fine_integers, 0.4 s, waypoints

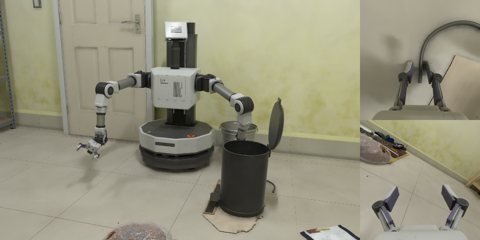R 716 -329 263, 99 11 -8, 14 -85 50, 96. L 198 567 26, -19 36 -91, 90 44 -1, 32. Camera 2243 675 930, -93 -27 -25, -28 96 1
71567,-32945,26287,20189,6708,19139,9600,19795,56696,2559,-14597,-23490,-3013,3199

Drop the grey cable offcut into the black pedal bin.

71562,-32962,26295,20186,6706,19151,9600,19702,56898,1678,-14618,-23495,-3025,3199
